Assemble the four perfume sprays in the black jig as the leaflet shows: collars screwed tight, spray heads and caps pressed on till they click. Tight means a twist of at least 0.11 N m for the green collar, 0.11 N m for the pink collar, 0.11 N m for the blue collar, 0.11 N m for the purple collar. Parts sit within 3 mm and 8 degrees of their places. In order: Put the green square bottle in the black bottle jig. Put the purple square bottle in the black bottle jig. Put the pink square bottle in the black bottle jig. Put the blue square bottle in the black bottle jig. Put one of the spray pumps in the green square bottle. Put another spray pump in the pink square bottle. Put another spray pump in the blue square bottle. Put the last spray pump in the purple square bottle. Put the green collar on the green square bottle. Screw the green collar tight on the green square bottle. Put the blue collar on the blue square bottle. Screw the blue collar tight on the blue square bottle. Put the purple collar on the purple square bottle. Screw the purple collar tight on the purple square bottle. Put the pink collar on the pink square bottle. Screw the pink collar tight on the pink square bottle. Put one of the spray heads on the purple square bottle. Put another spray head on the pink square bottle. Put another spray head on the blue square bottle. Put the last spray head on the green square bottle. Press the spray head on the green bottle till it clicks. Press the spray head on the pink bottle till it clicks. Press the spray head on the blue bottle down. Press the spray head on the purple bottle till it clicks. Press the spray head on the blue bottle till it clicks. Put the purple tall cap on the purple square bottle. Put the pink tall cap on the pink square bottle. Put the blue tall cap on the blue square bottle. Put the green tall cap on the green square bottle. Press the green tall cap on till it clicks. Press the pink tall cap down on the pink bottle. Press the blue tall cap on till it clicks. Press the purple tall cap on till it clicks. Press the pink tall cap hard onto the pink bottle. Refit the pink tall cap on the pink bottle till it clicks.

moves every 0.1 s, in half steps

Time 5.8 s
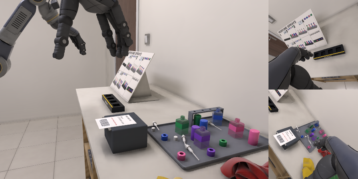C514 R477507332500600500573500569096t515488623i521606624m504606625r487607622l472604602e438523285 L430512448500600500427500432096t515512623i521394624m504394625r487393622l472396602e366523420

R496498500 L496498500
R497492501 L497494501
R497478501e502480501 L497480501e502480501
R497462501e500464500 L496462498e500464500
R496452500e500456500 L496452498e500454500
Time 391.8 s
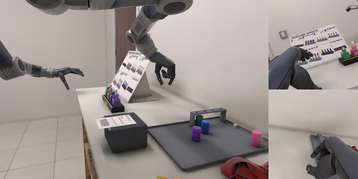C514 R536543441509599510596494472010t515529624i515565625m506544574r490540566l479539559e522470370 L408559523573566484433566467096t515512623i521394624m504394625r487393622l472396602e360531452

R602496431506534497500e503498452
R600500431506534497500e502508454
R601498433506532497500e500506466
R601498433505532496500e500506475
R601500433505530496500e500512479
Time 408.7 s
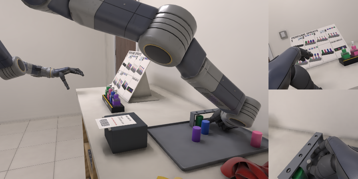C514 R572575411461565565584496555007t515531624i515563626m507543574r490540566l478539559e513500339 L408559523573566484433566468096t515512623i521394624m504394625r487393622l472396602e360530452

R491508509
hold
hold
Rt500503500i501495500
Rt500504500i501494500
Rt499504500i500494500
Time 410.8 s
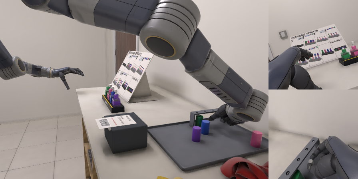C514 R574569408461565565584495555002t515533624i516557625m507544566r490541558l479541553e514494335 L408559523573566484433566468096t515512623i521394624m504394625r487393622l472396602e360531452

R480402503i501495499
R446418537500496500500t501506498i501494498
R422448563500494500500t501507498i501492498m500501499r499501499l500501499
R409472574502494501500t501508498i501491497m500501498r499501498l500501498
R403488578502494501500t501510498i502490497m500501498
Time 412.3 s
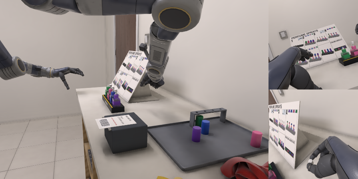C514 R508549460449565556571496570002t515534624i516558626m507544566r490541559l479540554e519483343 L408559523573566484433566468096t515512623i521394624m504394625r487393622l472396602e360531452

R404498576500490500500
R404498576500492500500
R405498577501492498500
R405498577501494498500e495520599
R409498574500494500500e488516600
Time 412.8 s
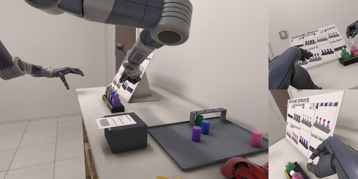C514 R482549481445565552565495576002t515534624i516558626m507544566r490541559l479540554e520490367 L408559523573567484433566468096t515512623i521394624m504394625r487393622l472396602e360531452

R417498567t501506498i501494498e482518590
R430502556500496500500t501505498i501495498
R445508541t501504499
R463512528
R479510514
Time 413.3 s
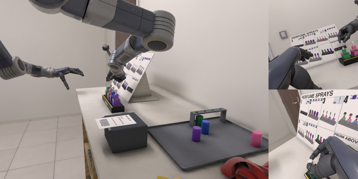C514 R466550495443565550563496578002t516533624i516557625m507544566r490541559l479540554e515495385 L408559523573566484433566467096t515512623i521394624m504394625r487393622l472396602e360530452

Ri500496499
hold
hold
hold
hold
R502498496
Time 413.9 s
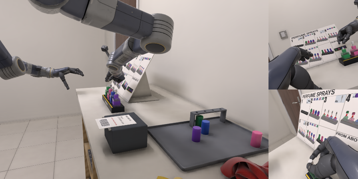C514 R464551496443565550563496578002t516534624i516558625m507544567r490541559l479540554e514496386 L408559523573566484433566468096t515512623i521394624m504394625r487393622l472396602e360530452

hold
hold
hold
R496508498
R496514498
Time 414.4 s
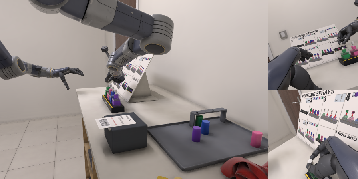C514 R464552496443565550563496578002t516534624i516558625m507544567r490541559l479540554e514497385 L408559523573566484433566468096t515512623i521394624m504394625r487393622l472396602e360530452

R497512496
R499508497
hold
R498502499
R499502497
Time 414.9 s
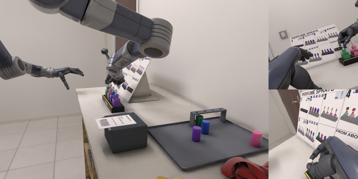C514 R464554496443565550563496578002t516534624i516558625m507544566r490541559l479540554e513499385 L408559523573566484433566468096t515512623i521394624m504394625r487393622l472396602e360530452

R500500496
hold
R501500498
R502500501
R499500502
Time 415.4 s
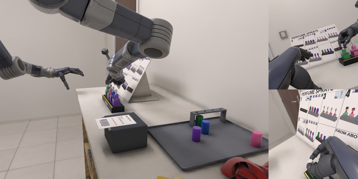C514 R465554496443565550563496578002t516534624i516558625m507544567r490541559l479540554e513500384 L408559523573566484433566468096t515512623i521394624m504394625r487393622l472396602e360530452

R497498501
R496498498
hold
R497500496
R498500495
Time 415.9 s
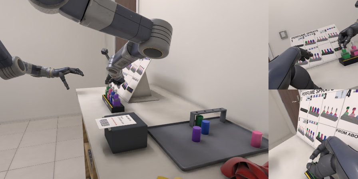C514 R464555496443565550563496578002t516534624i516557625m507544566r490541559l479540554e513500385 L408559523573566484433566468096t515512623i521394624m504394625r487393622l472396602e360530452

R500500496
R502500496
R501500498
hold
R498500499
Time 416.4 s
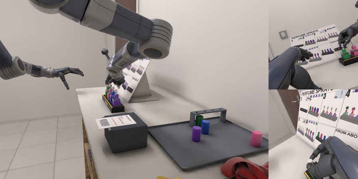C514 R464555496443565550563496578002t516534624i516558625m507544566r490541559l479540554e513500384 L408559523573566484433566468096t515512623i521394624m504394625r487393622l472396602e360530452

R498500499
R498500499
hold
hold
Rt499502499i500498499
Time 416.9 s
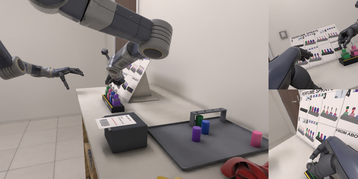C514 R464555496443565550563496578002t516534624i516557625m507544567r490541559l479540554e513500384 L408559523573566484433566468096t515512623i521394624m504394625r487393622l472396602e360530452

Rt499500500i500499500
Rt500498500i500502500
Rt500497500i499503500
hold
Rt500499500i499503500m500500501r500500501l500500501
Rt500501500i500502500m500500502r500500502
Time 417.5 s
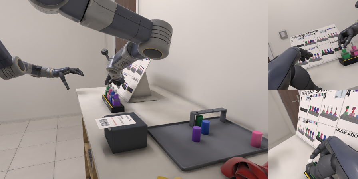C514 R464555496443565550563496578007t516530624i515561625m507544567r490541560l479540554e513500384 L408559523573566484433566468096t515512623i521394624m504394625r487393622l472396602e360530452

Ri500502500l500500503
R499486497495506488500t499500500m499500502r500500502l500500503e504470522
R499468493487518468500t499500500m499500502r500500502l500500502e503434554
R497458494480526451500m500500502r500500502l500500502
R493460496476530447500m500500502r500500502
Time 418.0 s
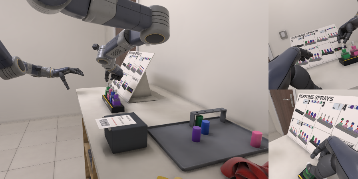C514 R465549495469582549571486569007t515531624i516563625m506544570r490541563l478540558e513489394 L408559523573566484433566468096t515512623i521394624m504394625r487393622l472396602e360530452

R489462499474532446500m500500502r500500502e443434612
R486464501472532447500m500500502l500499501e424444614
R484470505472530451500m500500502r500499501e415462602
R479482505475526457500m500500502r500499501l501499501e412480585
R482490504482518470500r500499501e432496557
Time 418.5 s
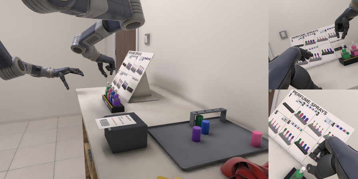C514 R463543496515594531577469555007t515531624i516563625m506544573r490541565l478539559e494477420 L408559524573566484433566467096t515512623i521394624m504394625r487393622l472396602e360531452

R490494502491508486500m500500501e466502525
R499498497497502496500e489500508
hold
hold
hold
hold
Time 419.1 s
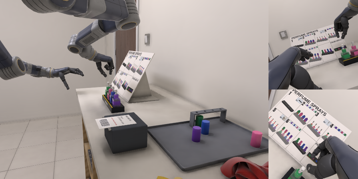C514 R462542496522594527577467554007t515531624i516563625m506544574r490540566l479539560e490477424 L408559523573566484433566468096t515512623i521394624m504394625r487393622l472396602e360530452

Rt514505500i499511501m499500505r500500502
Rt538522492i500538498m498511532r499500517l500499504
Rt548539477i504562486m496554551r496527548l496507529
Rt534552462i510563473m497598527r493578545l488541544
Rt503554457i509541475m500595492r494597514l478575524
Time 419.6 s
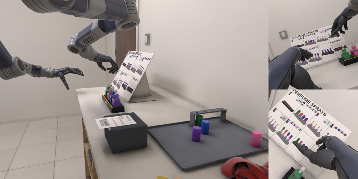C514 R462542496522594527577467554028t567568603i519624614m502598627r486569616l475548592e490477424 L408559523573566484433566468096t515512623i521394624m504394625r487393622l472396602e360530452

Rt493534471i507518484r496574483l483570498
Rt489515488i503502498m502511492r500526487l495537486
Rt496500501i498488511m500492507r500503497l500513490
Rt496487510i491460526m499452521r501474515l502499501
Rt490473513i491429525m500411499r504431511l507462514
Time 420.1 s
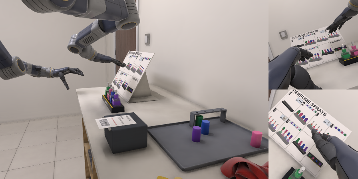C514 R462542496522594527577467554016t557599579i522626613m504632618r483631609l459618590e490477424 L408559523573566484433566468096t515512623i521394624m504394625r487393622l472396602e360530452

Rt479460508i495424512m502412466r506410476l515427497
Rt469456498i500451501m503449450r505434450l515431467
Rt476470494i501480497m502485466l504463457
Rr501496482l505493475
Rt494495497i500496499r501499493l504501492
